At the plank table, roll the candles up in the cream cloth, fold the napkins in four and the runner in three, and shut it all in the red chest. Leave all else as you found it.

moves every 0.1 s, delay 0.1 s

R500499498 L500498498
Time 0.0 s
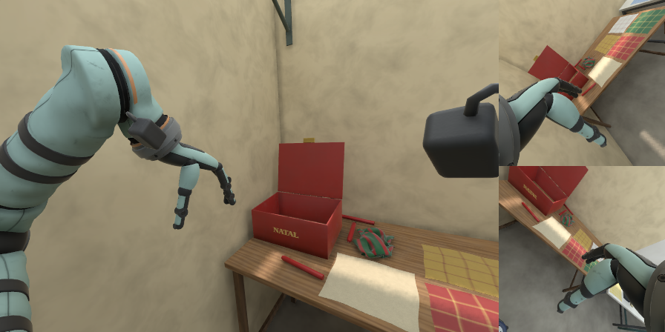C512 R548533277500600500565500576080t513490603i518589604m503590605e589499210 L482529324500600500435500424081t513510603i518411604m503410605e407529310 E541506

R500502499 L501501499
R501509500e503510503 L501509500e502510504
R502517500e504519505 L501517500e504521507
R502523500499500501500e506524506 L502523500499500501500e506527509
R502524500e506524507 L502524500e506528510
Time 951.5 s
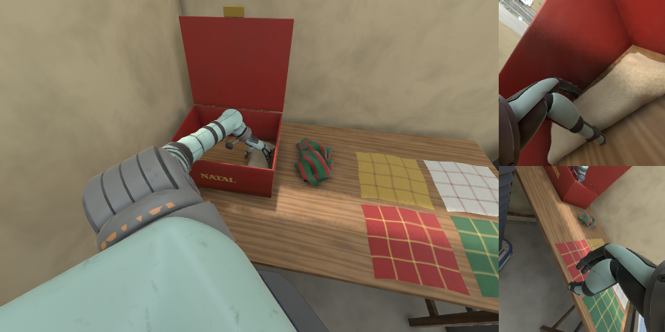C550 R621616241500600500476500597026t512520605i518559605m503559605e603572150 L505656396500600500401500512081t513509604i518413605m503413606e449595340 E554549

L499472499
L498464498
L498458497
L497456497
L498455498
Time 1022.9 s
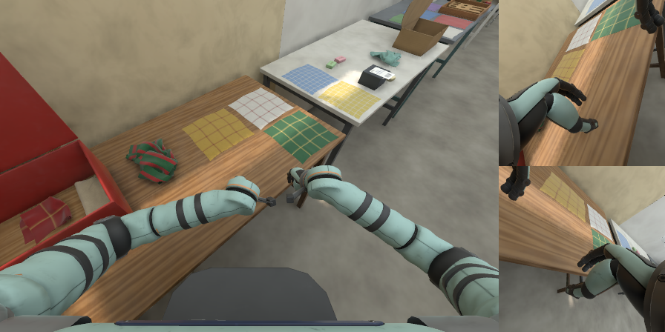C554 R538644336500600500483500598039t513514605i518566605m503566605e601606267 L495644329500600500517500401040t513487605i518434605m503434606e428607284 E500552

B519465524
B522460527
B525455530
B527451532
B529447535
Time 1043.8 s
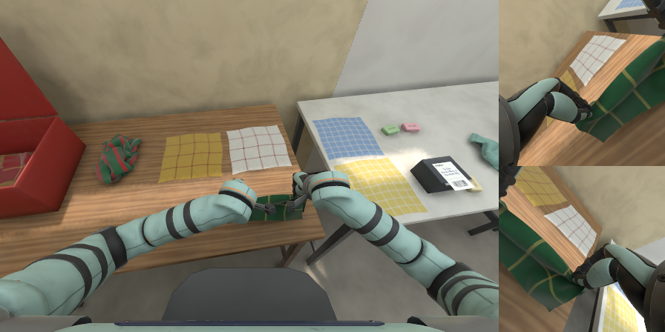C554 R536636326500600497488503599000t512534604i517536603m505541606e598609262 L494635321500600498512498401000t514469605i518461604m503459606e425609280 E500552

R498506513498500500500 L497507513498500500500
R498506513498500500500 L498506513498500499500
R498505513498500500500 L498506513497500499500
R498505513497500499500 L497505514497500500500
R498505514497500499500 L497505514497500500500
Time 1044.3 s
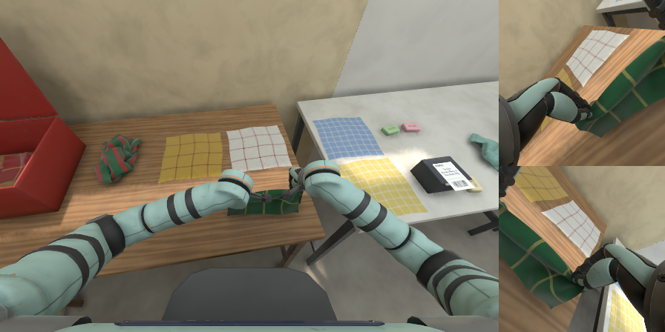C554 R536640334501600492488508599000t512534604i517536603m505541606e594608268 L492640329501600492512492401000t514468605i518461604m503459606e425605285 E500552

R498505514497500500500 L497505513497500499500
R498505513497500500500 L498505513497500499500
R498506513497500499500 L498506513497500499500
R498506513498500499500 L498506513497500499500e500492509
R498506513497500500500 L497506513497500499500
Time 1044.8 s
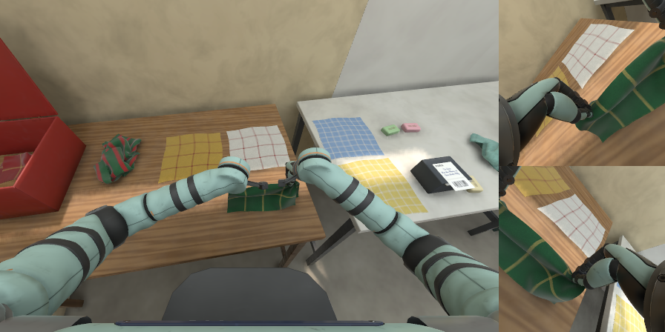C554 R535644342502599486488514598000t512534604i517536603m505541606e590607274 L492644336502599486512486402000t514468605i518461605m503459606e425602289 E500552

R498507512496500500500 L497507513497500499500
R498508512496500499500 L498508512496500499500
R498509512496500499500 L498509511495500500500
R498509512496500500500 L498509512496500500500
R498508511497500500500 L498509512496500499500
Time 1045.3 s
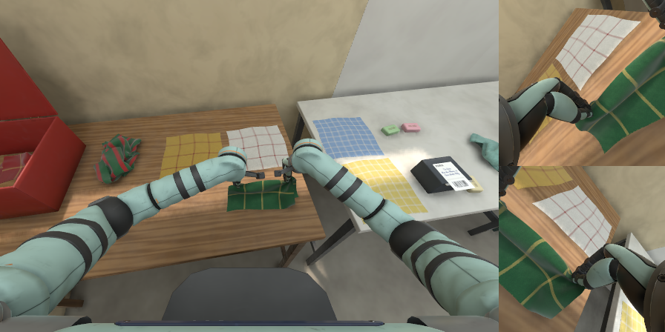C554 R534650349502597477488523597000t512534604i517536603m505541606e585605281 L491650344502597478512477403000t514468605i518460605m503459606e428599292 E500552

R499509511497500499500 L498509511496500499500
R498509511496500499500 L498509510497500499500
R498509510496500500500 L498510510497500499500
R499510510497500500500 L498510510497500499500
R499510510498500499500 L499510510497500500500
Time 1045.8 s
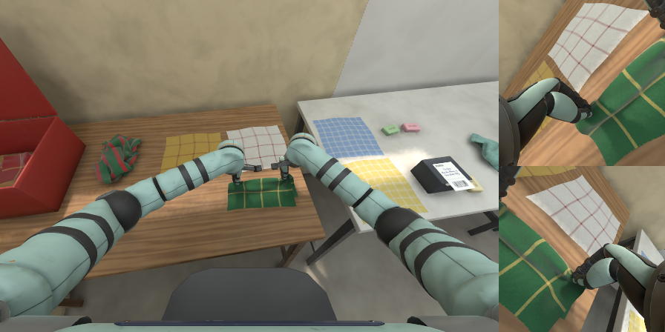C554 R533656355503595470488531594000t512534604i517536603m505541606e579602286 L490656350504595470511470405000t514468605i518460605m503459606e432598294 E500552

R499510510498500499500 L498510510497500500500
R498510510498500500500 L498510509498500499500
R498509509498500500500 L498509509498500499500
R499506507 L498506508
R499503505 L499504505
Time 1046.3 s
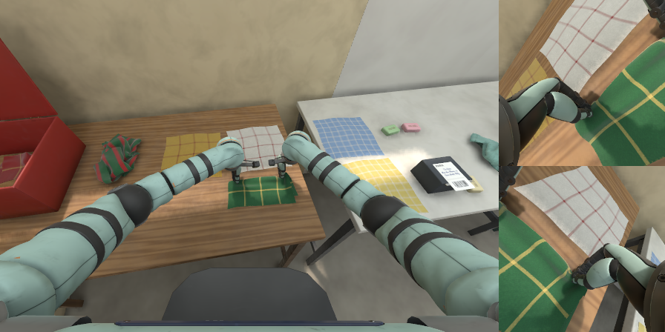C554 R532662360504594465488535593000t512534604i517536603m505541606e572599291 L489662355505594465511465407000t514468605i518460605m503459606e438596297 E500552

R499501502 L499501502
hold
hold
hold
R500498500503500500500 L500498500503500501500
R500498502505500500500t503518492i499494497m499496497 L500498502505500501500t501481491i499509495m501504496
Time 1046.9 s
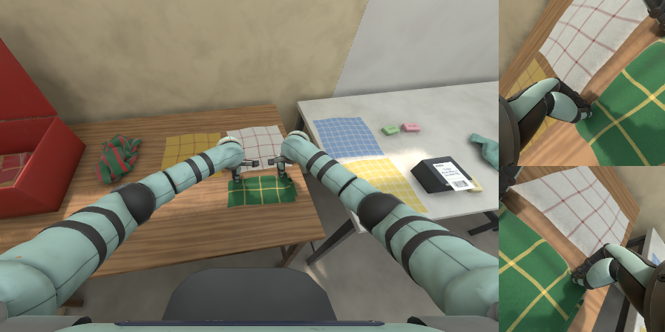C554 R532663361504594466488534593000t512534604i517536603m505541606e571599292 L489663356504594466511466407000t514468605i518460605m503459606e438596297 E500552

R500498502506500501500t501500498i501511502m499509500 L499498502506500501500t500498498i500494500m500492499
R499498502506500501500t501488500i501519502m499515500 L499498502506500500500t499511500i500487500m500487500
R499498502505500500500t501484501i501518502 L499498502505500500500t498513500i499483501m500484500
R499498502505500500500t501485501i500516500m500513499 L499498502505500501500t498514500i499484500
R499498502506500501500t500493501i500508500m500506500 L499498502506500501500t499507500i499491500m500494500
